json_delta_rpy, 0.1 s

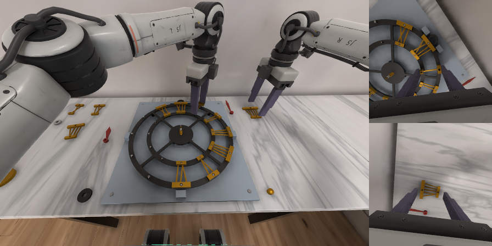R 554 -298 42, -1 0 -100, -100 -6 0, 82. L 535 -56 59, 0 0 -100, 87 -48 0, 67. Base. Head 0 46. Camera 151 0 356, 70 0 -72, 0 -100 0

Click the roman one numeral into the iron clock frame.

{"left": {"grip": 0.45}}
